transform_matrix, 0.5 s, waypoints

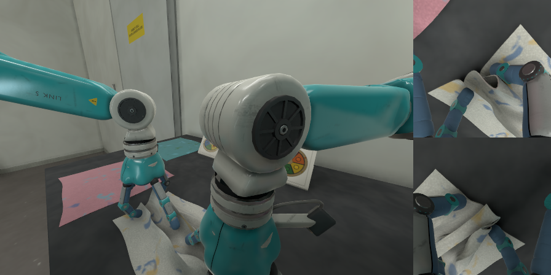R 285 -48 11, 0 0 -100, -67 74 0, 37, tips 0 -31 121, 90 0 114, 0 19 118, -87 0 116. L 436 106 11, 0 0 -100, 74 -67 0, 30, tips 0 20 122, 92 0 112, 0 -23 122, -92 0 112. Base. Camera 170 -6 242, 96 -6 -27, -7 -100 0
right matrix: -0.741 -0.671 0.001 0.285 -0.671 0.741 0.000 -0.048 -0.001 -0.001 -1.000 0.011; gripper: 0.037; thumb: 0.000 -0.031 0.121; index: 0.090 0.000 0.114; middle: 0.000 0.019 0.118; ring: -0.087 0.000 0.116
left matrix: 0.668 0.744 -0.003 0.436 0.744 -0.668 0.001 0.106 -0.002 -0.003 -1.000 0.011; gripper: 0.030; thumb: 0.000 0.020 0.122; index: 0.092 0.000 0.112; middle: 0.000 -0.023 0.122; ring: -0.092 0.000 0.112
base: 0.000 0.000 0.000

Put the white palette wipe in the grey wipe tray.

right matrix: -0.742 -0.671 -0.001 0.285 -0.671 0.742 0.002 -0.049 0.000 0.002 -1.000 0.010; gripper: 0.116; thumb: 0.000 -0.066 0.122; index: 0.096 0.000 0.109; middle: 0.000 0.066 0.121; ring: -0.097 0.000 0.108
left matrix: 0.668 0.744 -0.007 0.437 0.744 -0.668 0.003 0.107 -0.002 -0.007 -1.000 0.009; gripper: 0.126; thumb: 0.000 0.069 0.120; index: 0.095 0.000 0.109; middle: 0.000 -0.071 0.119; ring: -0.096 0.000 0.109
base: 0.000 0.000 -0.001
